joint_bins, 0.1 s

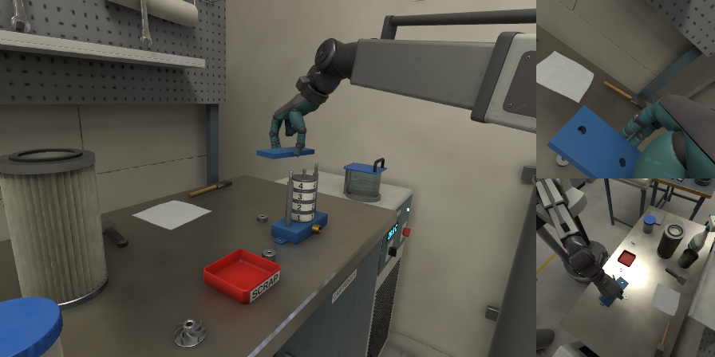R joints 22 98 216 13 -64 -21, 797 -251 191, -1 1 -100, 100 -5 -1, 51, tips 15 14 122, 24 79 123, 6 79 123, -8 29 64, -17 31 57. Torso joints 694. Base. Camera 330 340 319, 64 -72 -26, -74 -67 4

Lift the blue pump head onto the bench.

126 123 136 120 135 141 98 128 127 128 128 129 128 128 128 128 128 128 128 128 128 128 128 128 128 128
